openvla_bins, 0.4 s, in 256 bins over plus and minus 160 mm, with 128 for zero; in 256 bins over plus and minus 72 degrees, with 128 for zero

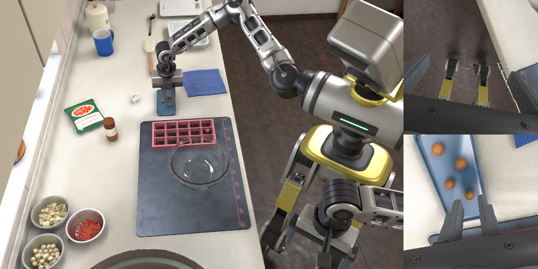R -124 -137 1442, 1 69 73, 100 -6 5, 22. L 248 257 829, 0 68 73, -83 -41 38, 110. Base. Camera 1011, 0 -68 -73

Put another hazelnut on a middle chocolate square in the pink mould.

127 128 129 128 128 128 50 128 128 128 128 128 128 255 128 128 128
